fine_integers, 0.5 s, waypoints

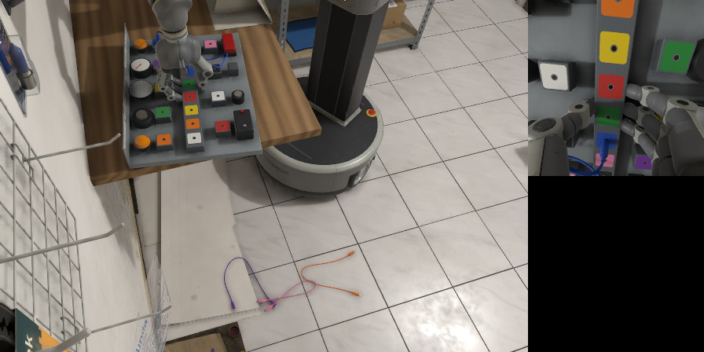R 687 -48 905, -2 0 -100, 80 -60 -2, 37, tips 0 -41 177, 30 21 176, 0 19 175, -30 18 175. Base. Camera 1260 703 1806, -45 -36 -82, -66 75 3
68685,-4783,90539,-27987,-13928,312,3727,0,-4124,17703,3034,2086,17550,0,1933,17507,-3034,1814,17488,0,0,0

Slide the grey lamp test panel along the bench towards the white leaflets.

70565,-6133,90536,-27861,-13910,355,2230,0,510,15874,3034,837,17161,0,696,17121,-3034,774,17194,6,0,-1
